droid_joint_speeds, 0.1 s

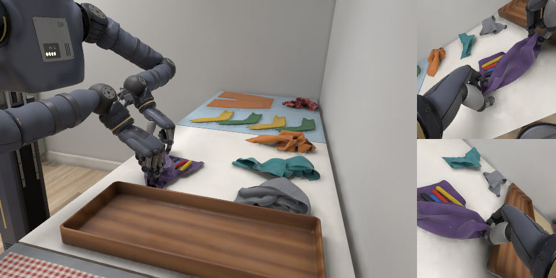R joints 44 42 -73 124 19 -81 74, 455 -101 43, 2 5 -100, 100 7 2, 0, tips 16 41 123, 16 56 125, 7 45 63, -10 43 56, -22 42 51. L joints 47 45 -87 132 10 -78 95, 392 83 28, 2 -21 -98, -100 0 -2, 17, tips 15 -25 124, 15 -69 125, 6 -44 72, -10 -39 65, -21 -39 58. Torso joints 658. Base. Camera 781 -744 401, -25 91 -34, 96 28 4

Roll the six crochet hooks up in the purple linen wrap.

[0.00, 0.00, 0.00, 0.00, 0.00, 0.00, 0.00, 1.00, 0.000, 0.000, 0.000, 0.000, 0.000, 0.000, 0.000, 0.000, 0.000, 0.000, 0.000, 0.000, 0.000, 0.000, 0.000, 0.07, 0.09, 0.07, 0.13, 0.13, -0.05, -0.05, 0.82, 0.000, 0.000, 0.000, 0.000, 0.000, 0.000, 0.002, 0.003, 0.013, 0.000, -0.009, 0.007, 0.000, 0.000, 0.000, 0.000, 0.000, 0.000, 0.00]
